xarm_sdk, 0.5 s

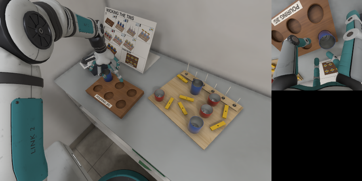R 522 451 111, 0 0 -100, 96 27 0, 63, tips 0 -40 146, 105 -34 136, 23 32 147, -23 32 146, -105 -34 136. Base. Camera 269 -102 672, 36 49 -80, 70 -71 -12
arm.set_servo_cartesian([522.3, 450.8, 111.3, -179.9, 0.0, 105.6])
arm.set_gripper_position(341)
arm.move_thumb(0.0, -39.7, 146.5)
arm.move_index(105.2, -33.9, 135.6)
arm.move_middle(23.1, 32.3, 146.6)
arm.move_ring(-23.4, 32.0, 146.3)
arm.move_little(-105.2, -33.9, 135.6)
base.move(0.0, 0.0, 0.0)

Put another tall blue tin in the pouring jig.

arm.set_servo_cartesian([537.6, 326.4, 115.7, -179.8, 0.1, 104.4])
arm.set_gripper_position(345)
arm.move_thumb(0.0, -39.9, 146.4)
arm.move_index(112.4, -36.5, 129.4)
arm.move_middle(23.0, 32.9, 146.6)
arm.move_ring(-23.9, 32.4, 146.2)
arm.move_little(-112.4, -36.5, 129.4)
base.move(-0.2, 0.0, 0.0)
